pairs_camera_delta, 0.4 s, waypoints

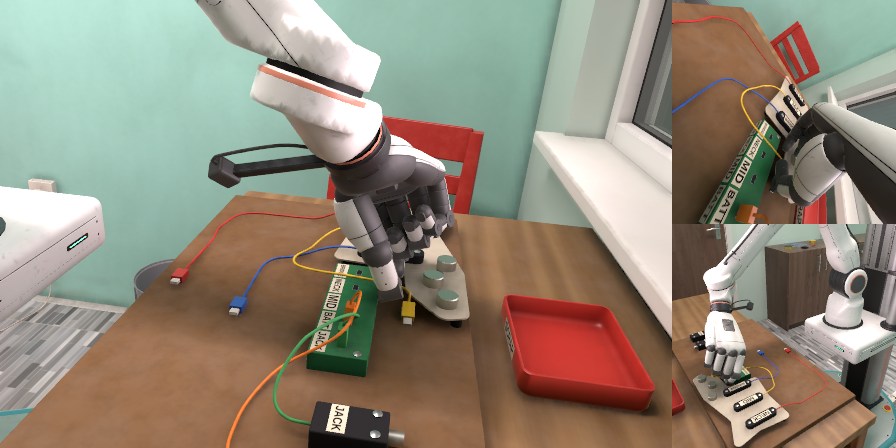R 73 71 629, 31 90 31, 21 -38 90, 7, tips 24 47 155, 25 87 157, 9 62 105, -14 57 94, -31 55 84. Base. Camera 1106, 6 -92 -40

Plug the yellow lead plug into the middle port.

position x=+0 y=+4 z=+2 grip=-1 thumb thumb_x=+0 thumb_y=+0 thumb_z=+0 index index_x=+0 index_y=-1 index_z=+0 middle middle_x=+0 middle_y=+0 middle_z=+0 ring ring_x=+0 ring_y=+0 ring_z=+0 little little_x=+0 little_y=+0 little_z=+0 | base forward=+0 left=+0 turn_left=+0.0
